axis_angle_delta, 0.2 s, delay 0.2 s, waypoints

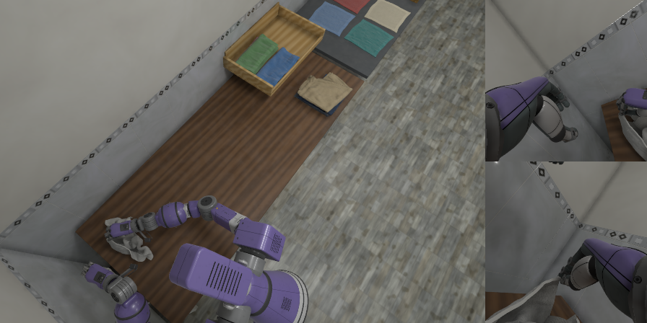R 744 -7 124, 60 39 -70, 58 38 72, 0, tips 15 44 123, 23 49 125, 7 48 126, -12 47 122. L 636 124 312, 41 -2 -91, -91 4 -41, 44, tips 15 -17 124, 21 -76 125, 4 -76 125, -12 -77 122. Base. Camera 82 20 1583, 11 -39 -91, -95 -32 2

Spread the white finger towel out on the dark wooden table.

right position: -1.5 -0.8 3.7; rotation: -0.19 0.21 -0.96 2.5; gripper: 0.0; thumb: 0.4 2.8 -1.4; index: -0.4 -2.0 -1.0; middle: -0.2 -1.0 -0.5; ring: 0.0 0.1 0.0
left position: 0.0 0.0 -0.1; gripper: 4.5; thumb: 0.0 0.1 0.0; index: 0.0 -0.1 0.0; middle: 0.0 -0.1 0.0; ring: 0.0 0.0 0.0
base: 0.0 0.0 0.0
